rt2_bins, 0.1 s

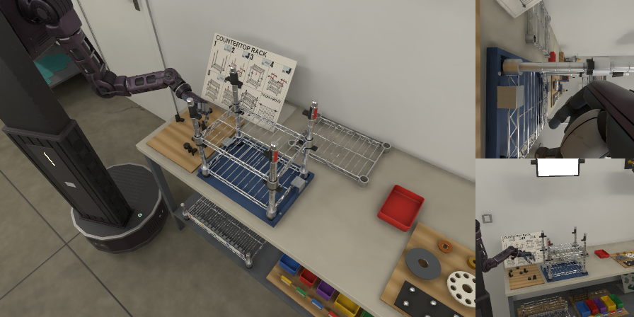R 61 -599 135, -69 -24 -68, 13 -97 21, 14, tips 12 21 104, 13 58 105, 5 37 62, -8 33 55, -18 33 50. Base. Camera -734 -1003 934, 61 21 -76, 25 -97 -6

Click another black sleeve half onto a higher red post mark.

0 125 131 123 132 125 114 211 128 128 128 128 128 128 128 128 128 128 128 128 128 128 128 128 128 128
